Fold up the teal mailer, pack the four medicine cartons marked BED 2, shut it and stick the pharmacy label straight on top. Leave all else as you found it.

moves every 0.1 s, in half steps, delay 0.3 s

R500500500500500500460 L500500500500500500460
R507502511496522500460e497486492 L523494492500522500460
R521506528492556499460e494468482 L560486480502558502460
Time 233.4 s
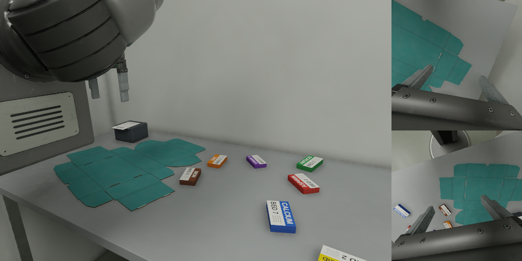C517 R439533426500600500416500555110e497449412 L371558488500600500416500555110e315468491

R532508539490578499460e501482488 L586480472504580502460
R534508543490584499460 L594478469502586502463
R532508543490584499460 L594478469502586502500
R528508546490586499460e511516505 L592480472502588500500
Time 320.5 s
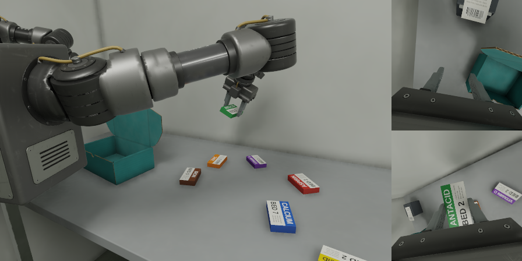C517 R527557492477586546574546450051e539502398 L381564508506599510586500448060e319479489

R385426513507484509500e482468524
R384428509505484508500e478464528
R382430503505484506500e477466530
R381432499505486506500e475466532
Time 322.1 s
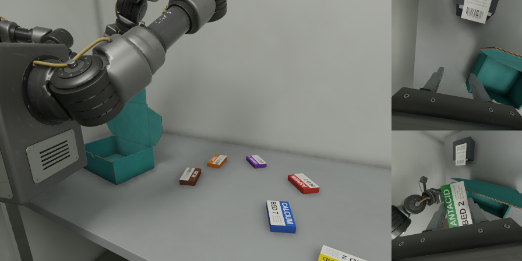C517 R422515488455583533582553480051e507471429 L381564508506599510586500448060e319479489

R442612485486520475500
R471624489489526473500
R495628490493528468500e405524543
R521628492497528466500e408510526
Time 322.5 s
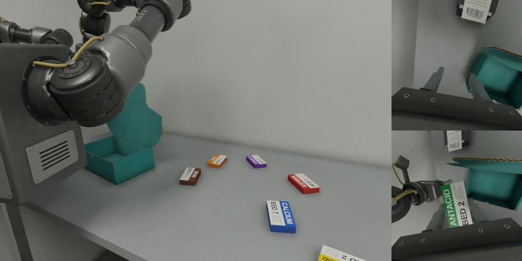C517 R402532483470592526587538467051e484468442 L381564508506599510586500448060e319479489

R543626492499530464500e412514522
R564620494503530462500e418524522
R570606494507526463500e421526517
R546562496506514477500e451518509
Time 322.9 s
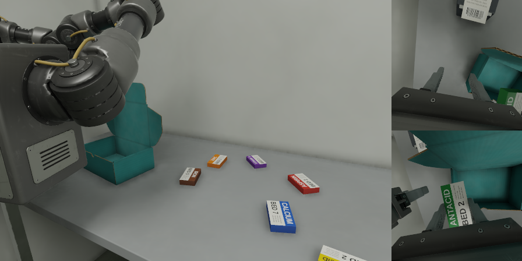C517 R403560482498597525584515448051e462472451 L381564508506599510586500448060e319479489

R516518499e482504502
hold
R500498498500500500500
hold
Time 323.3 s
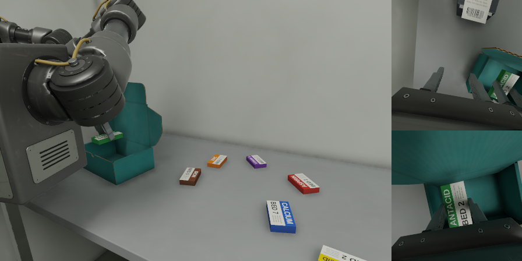C517 R413578481522594526577500436051e447477455 L381564508506599510586500448060e319479489

R500504500500500500496
R500528500500500500509
R500556498
R500570500
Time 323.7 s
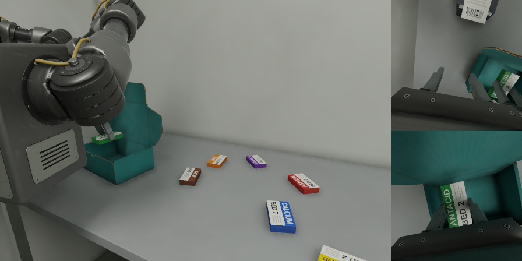C517 R414578481522594526577500436051e447477455 L381564508506599510586500448060e319479489

R500570500
R498566498
R500556498500502500500
R500542500
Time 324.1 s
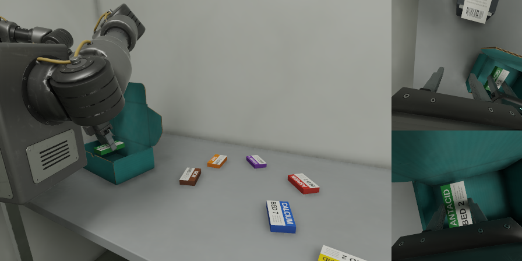C517 R414590481522594526577500436051e445485458 L381564508506599510586500448060e319479489

R500528500500500500500
R500514498
hold
R500502500500500500509
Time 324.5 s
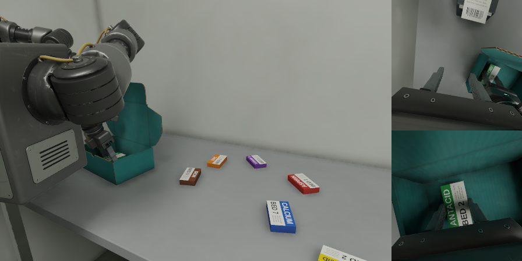C517 R413601481522594526576500435051e443495461 L381564508506599510586500448060e319479489

hold
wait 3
R500500500498500500515
hold
hold
